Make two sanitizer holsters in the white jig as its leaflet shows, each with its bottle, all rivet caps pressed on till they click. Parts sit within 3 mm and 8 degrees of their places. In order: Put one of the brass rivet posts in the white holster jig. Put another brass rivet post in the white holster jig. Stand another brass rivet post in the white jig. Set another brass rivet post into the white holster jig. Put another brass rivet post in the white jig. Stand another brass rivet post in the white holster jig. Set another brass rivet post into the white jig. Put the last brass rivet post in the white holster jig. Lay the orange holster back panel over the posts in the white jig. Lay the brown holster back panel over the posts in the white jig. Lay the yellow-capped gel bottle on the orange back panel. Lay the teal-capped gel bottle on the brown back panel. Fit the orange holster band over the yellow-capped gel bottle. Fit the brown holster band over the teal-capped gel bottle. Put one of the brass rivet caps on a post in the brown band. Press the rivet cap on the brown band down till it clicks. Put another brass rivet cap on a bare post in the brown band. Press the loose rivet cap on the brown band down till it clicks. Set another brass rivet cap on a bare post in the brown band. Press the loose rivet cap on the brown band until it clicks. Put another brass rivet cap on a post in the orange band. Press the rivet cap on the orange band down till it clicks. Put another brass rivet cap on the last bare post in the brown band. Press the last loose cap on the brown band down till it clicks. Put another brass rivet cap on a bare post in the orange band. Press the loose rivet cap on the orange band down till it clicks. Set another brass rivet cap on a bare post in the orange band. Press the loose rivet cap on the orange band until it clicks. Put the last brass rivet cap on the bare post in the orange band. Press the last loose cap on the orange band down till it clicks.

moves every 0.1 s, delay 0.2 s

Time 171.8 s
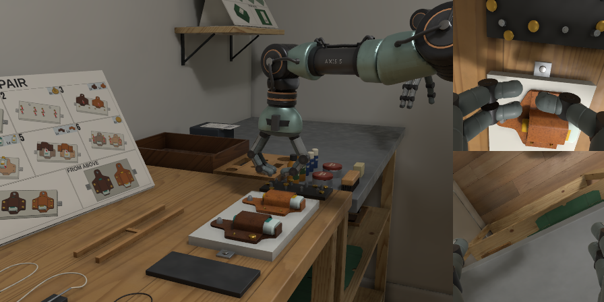C513 R646544608500600500423500437126t500425646i512574647m488574647e695501548 L527568490497600501592503460012t500515630i512486631m488487631e588500434

L508512518500502499500
L503512505
L501506500500500500500
hold
L501499499
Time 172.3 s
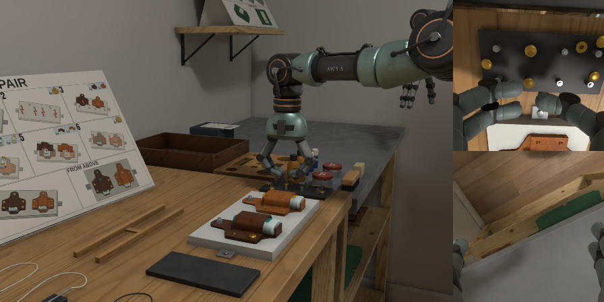C513 R646544608500600500423500437126t500425646i512574647m488574647e695501548 L532573501500600500590500456012t500515630i512486631m488487631e591502448

hold
L501501499
L501504499
L501507500
L501506500
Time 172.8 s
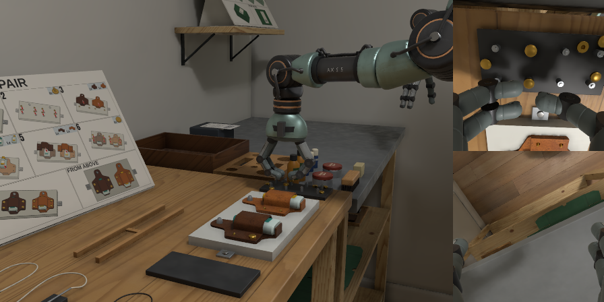C513 R646544608500600500423500437126t500425646i512574647m488574647e695501548 L532574501500600500590500457012t500515630i512486631m488487631e591502448

L501505499
L501504499
L501503500
L501501500
hold
